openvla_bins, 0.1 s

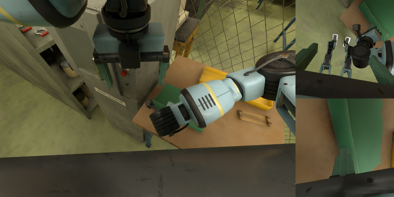R 107 75 571, 28 4 96, 40 -91 -8, 0. L -30 -43 305, 0 56 83, 100 -4 3, 110. Base. Camera 555, 0 -56 -83

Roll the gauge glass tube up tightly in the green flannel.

129 131 133 128 128 128 0 128 128 128 128 128 128 255 128 128 128
